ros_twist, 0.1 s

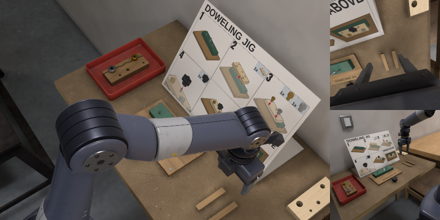R 470 -157 105, 1 1 -100, -14 -99 -1, 76. Base. Camera 29 -389 1055, 39 42 -82, 73 -68 0

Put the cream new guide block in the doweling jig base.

twist: {linear: {x: 0.077, y: -0.270, z: 0.001}, angular: {x: 0.00, y: 0.00, z: 0.00}}
gripper: {position: 0.076}
cmd_vel: {linear: {x: 0.000, y: 0.000}, angular: {z: 0.00}}
